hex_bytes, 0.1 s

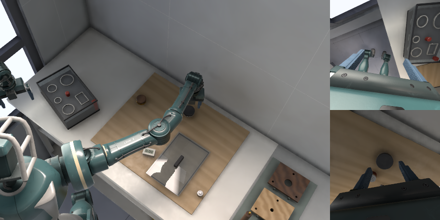R 161 1508 916, 0 100 0, 100 0 -2, 75. L -590 1358 834, 0 100 0, 93 0 36, 110. Base. Camera 2386, 2 86 51, 100 -3 0

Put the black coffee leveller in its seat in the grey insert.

8027FA840800800800522800800800800800800000800800800
